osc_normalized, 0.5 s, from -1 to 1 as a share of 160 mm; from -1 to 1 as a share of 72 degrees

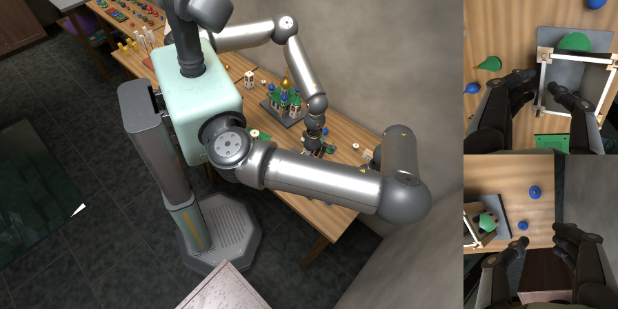R 524 -322 972, 0 0 -100, 36 -93 0, 39, tips 0 -29 145, 23 27 147, 0 28 147, -23 28 146. L 488 -87 900, 17 -9 -98, -91 -39 -12, 20, tips 0 20 144, 23 -17 146, 0 -17 146, -23 -17 146. Base. Camera -33 -574 1865, 16 54 -82, 93 -36 -5

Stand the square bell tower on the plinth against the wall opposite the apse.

[0.000, 0.000, 0.000, 0.000, 0.000, 0.000, 0.37, 0.000, 0.000, 0.000, 0.000, 0.000, 0.000, 0.000, 0.000, 0.000, 0.000, 0.000, 0.000, -0.080, 0.278, 0.332, 0.019, 0.012, 0.159, 0.16, 0.000, 0.117, 0.004, 0.000, -0.110, 0.002, 0.000, -0.109, 0.002, 0.000, -0.109, 0.002, 0.000, 0.000, 0.000]
